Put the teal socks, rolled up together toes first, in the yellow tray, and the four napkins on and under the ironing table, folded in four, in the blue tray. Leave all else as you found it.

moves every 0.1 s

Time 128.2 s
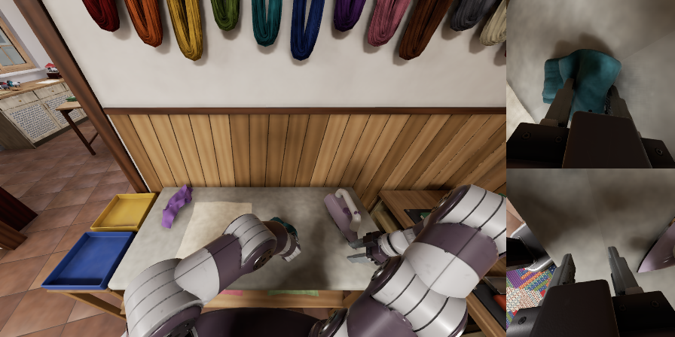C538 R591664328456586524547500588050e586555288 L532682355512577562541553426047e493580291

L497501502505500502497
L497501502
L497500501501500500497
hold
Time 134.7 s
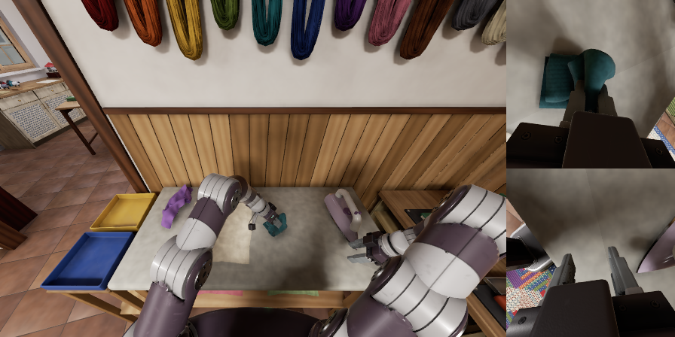C538 R591664327456586524547500588050e586555287 L525676366555583500553465423018e475574318

L494500505488500494500
L494501505489500494500
L494503505489499493500
L495504504488499493500
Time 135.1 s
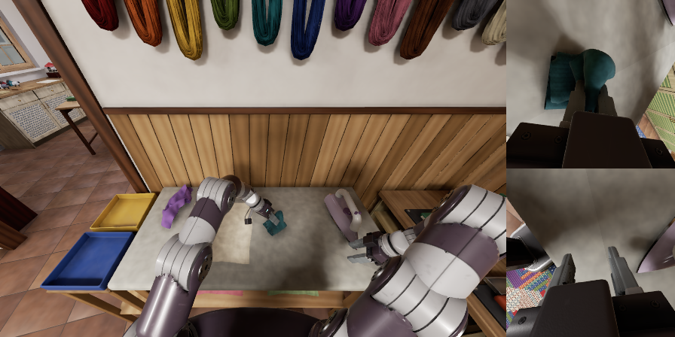C538 R591664327456587524547500588050e586555287 L523676369562577486550447432018e471582324

L495504504488500493500
L494504503489500493500
L494503503489500493500
L495503503489500493500
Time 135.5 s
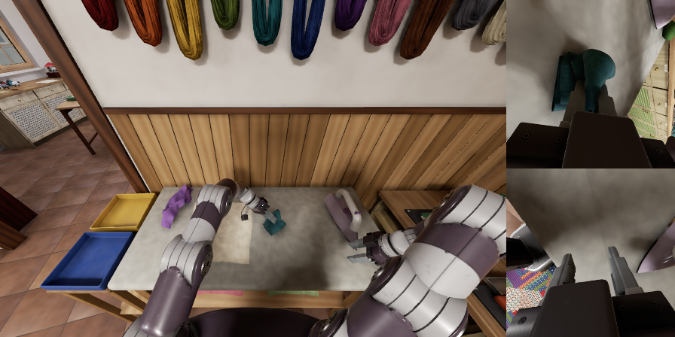C539 R591664327456587524547500588050e586555287 L521678372569567473544431442018e467594330

L495504502489501492500
L494503501489501493500
L495502498493501495500
L498500495498500498497
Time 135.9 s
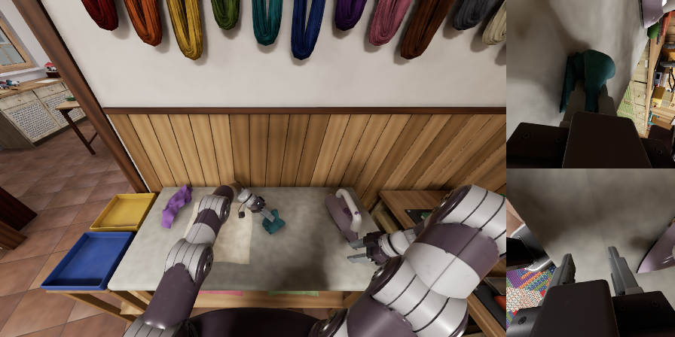C539 R591664327456587524547500588050e586555287 L519679373574557464537421451018e464609333

hold
hold
hold
hold
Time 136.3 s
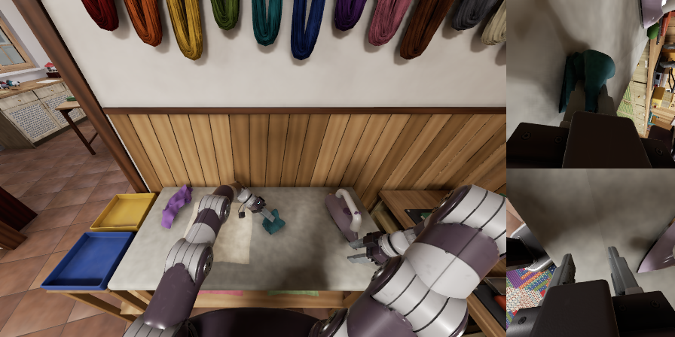C538 R591664327456586524547500588050e586555287 L519679373574557464538421451018e464608333

hold
hold
L499499495
hold
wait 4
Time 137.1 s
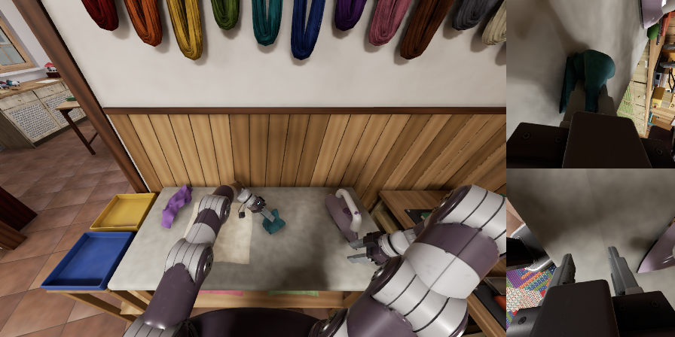C539 R591664327456587524547500588050e586555287 L520679373574557464538421451018e464609333

L498498495502501501509
L498498496505501504521
L498498498508501507500
L498498498511500508506
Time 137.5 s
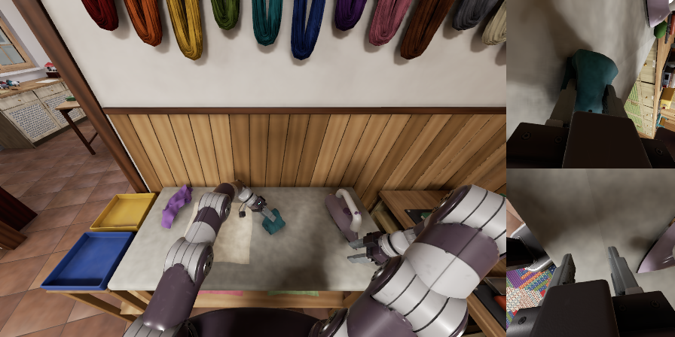C539 R591664327456587524547500588050e586555287 L519679374570564467541427445039e465604332

L498497498511500508500
L497497499509500507506
L497498499508500506500
L498498499508500505506
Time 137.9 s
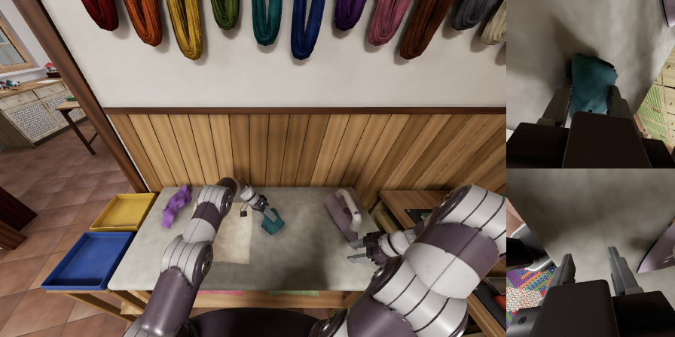C538 R591664327456586524547500588050e586555287 L519678375562575477548440436051e467593330

L498498499508500505500
L497498499508499505505
L497498499508499505500
L498498499508500505503
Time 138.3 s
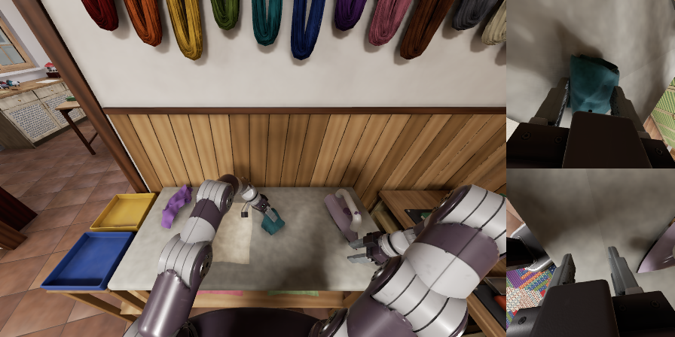C538 R591664327456586524547500588050e586555287 L518677376557581487553452430062e469586327

L499495499508500504500
L499492498509499504503
L499490497509499504500
L499489497509499504500
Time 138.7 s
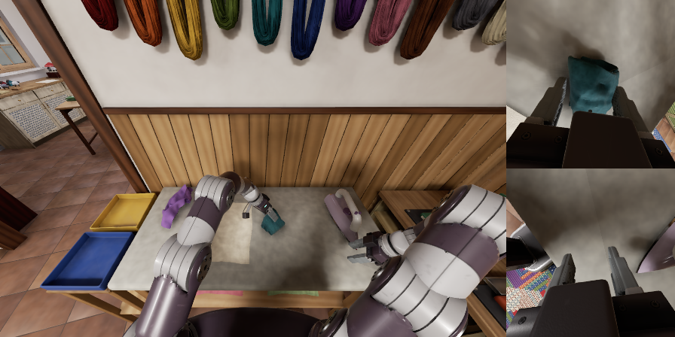C539 R591664327456587524547500588050e586555287 L518674376551586498556465425068e470579323

L500489496510499505500
L501488495511500506500
L502488494512500507500
L502488494511500507503
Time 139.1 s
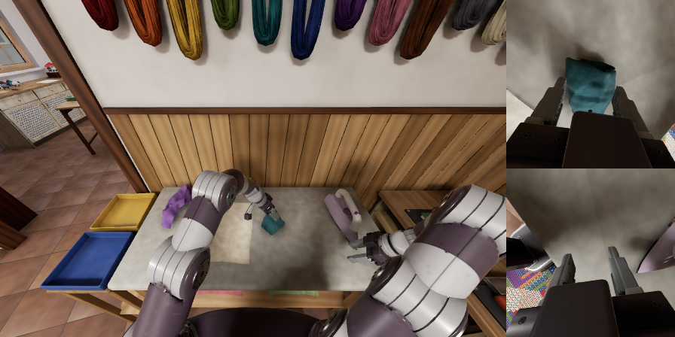C538 R591664327456587524547500588050e586555287 L518669375543589513559482421068e473570316

L501492495507500504500
hold
hold
L499501499
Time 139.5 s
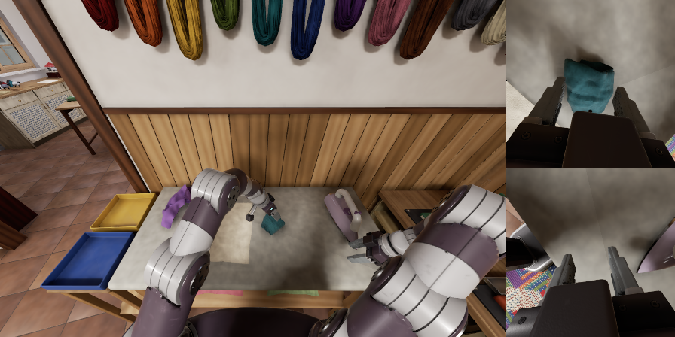C538 R591664327456587524547500588050e586555287 L519667375540590518560490421071e474567314

hold
hold
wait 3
L498501497500500500500
hold
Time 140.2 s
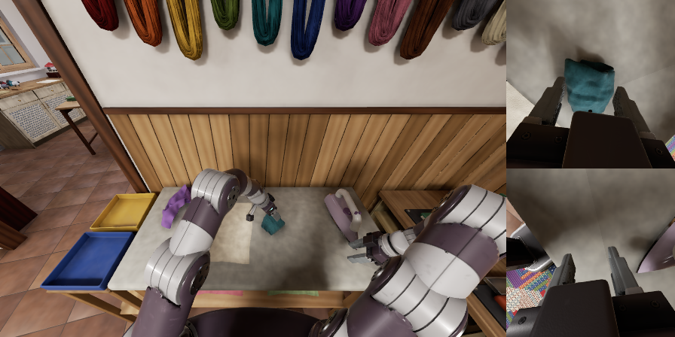C538 R591664327456587524547500588050e586555287 L519667374540590518560489421071e474567313

L499501497
hold
hold
L501501491507499503497
L504502484513499505500
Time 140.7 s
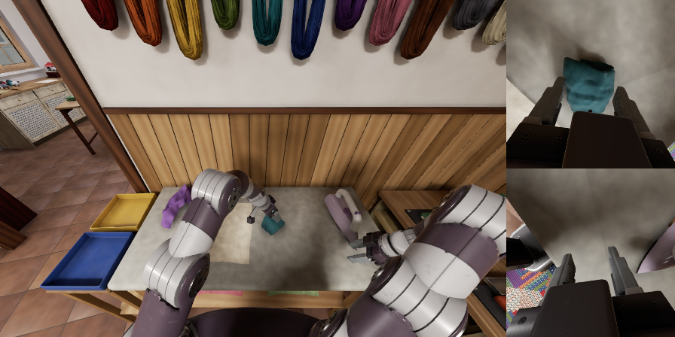C539 R591664327456587524547500588050e586555287 L520667372537590524561497421068e475566312

L505501479515499506500
L503503480515499507500
L500508487512499508500
L498513493507499507500
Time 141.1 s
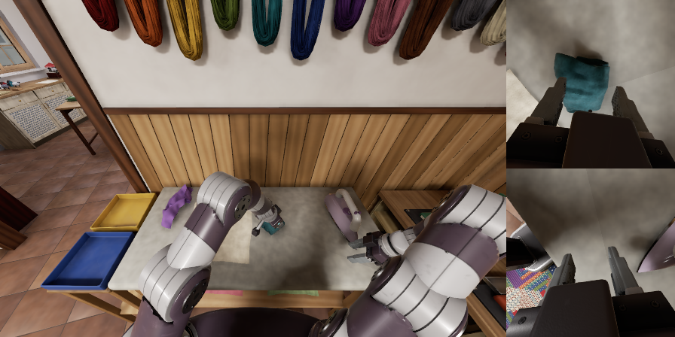C538 R591664328456586524547500588050e586555288 L521669368527587542561518423068e481562305

L497517495505498508500
L497517496505498509500
L497517495504498508500
L497515495
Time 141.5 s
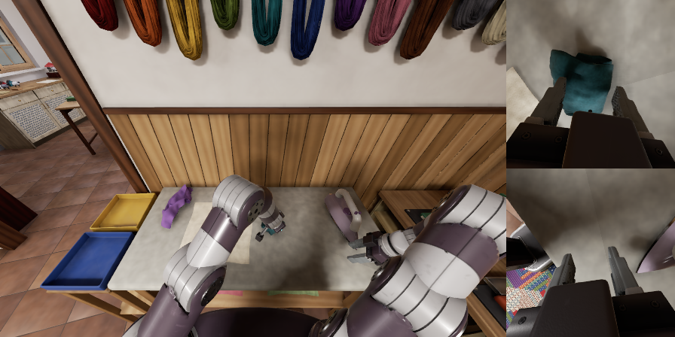C538 R591664327456587524547500588050e586555287 L522675367516586548560529426068e488565305

L496514496
L496514496500500500500
L496515496
L497514496499500500500
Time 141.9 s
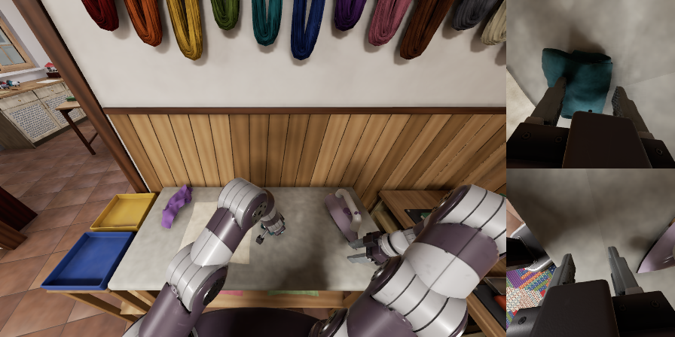C538 R591664327456587524547500588050e586555287 L522680367516587547560530426068e490569307

L497511496
L497505496500500500500
L496503496
hold
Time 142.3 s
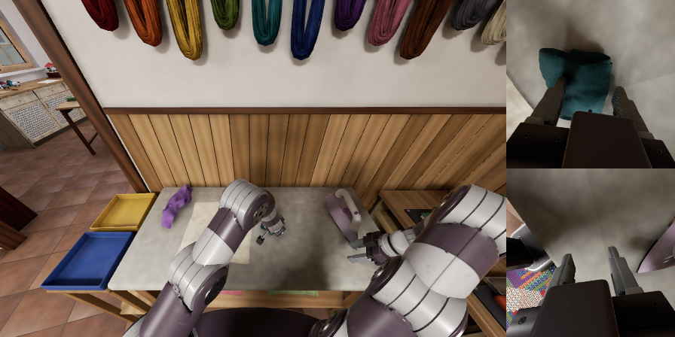C538 R591664327456587524547500588050e586555287 L522681367515587547560529426068e490571308

hold
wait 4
L496504496
hold
L496504496
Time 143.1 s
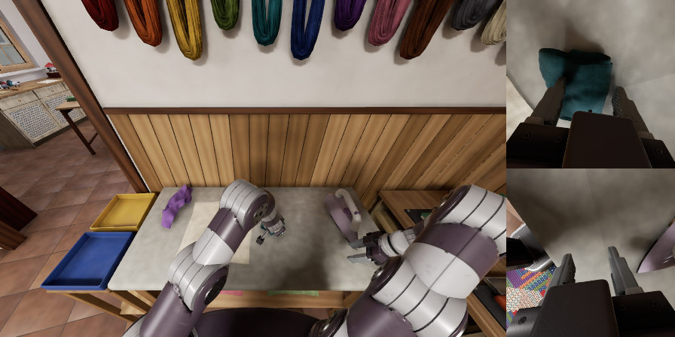C538 R591664327456587524547500588050e586555287 L522681367515587547560529426068e490571308

L496504496
L496504496
L496504497
L496504497500500500496
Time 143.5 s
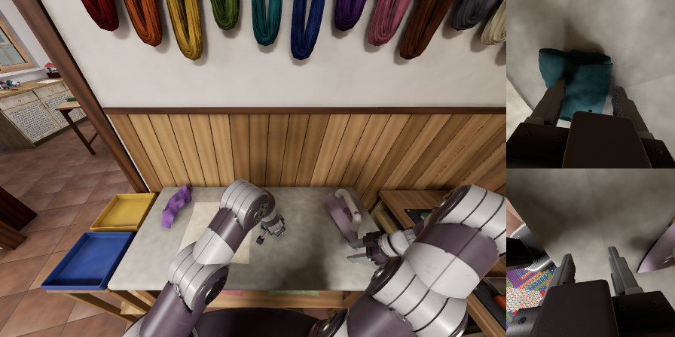C538 R591664327456587524547500588050e586555287 L522682368515587547560529426068e490571308

L495503497501500501500
L494502498502500501497
L494502499503500502497
L494502500504500503497
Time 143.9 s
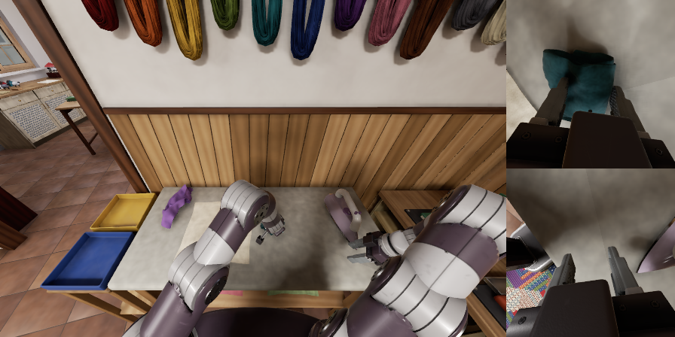C538 R591664327456587524547500588050e586555287 L521682369513586550559534427060e491572308

L494502500505500503497
L494502501505500503497
L495502501506500504497
L495501502506500505497
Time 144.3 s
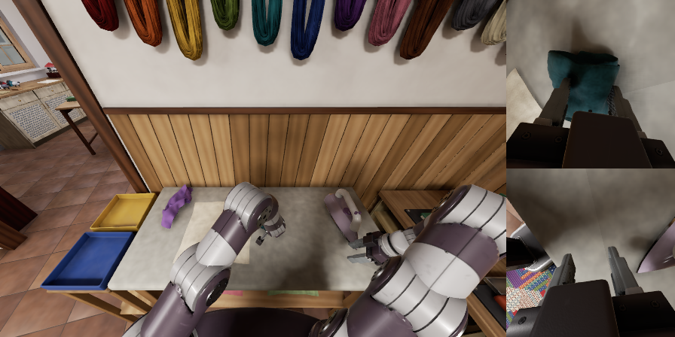C538 R591664327456587524547500588050e586555287 L520682370508582556557542430054e493573308

L495500502507500506497
L496501501508500506497
L496501500506499504497
L496500500503499502497
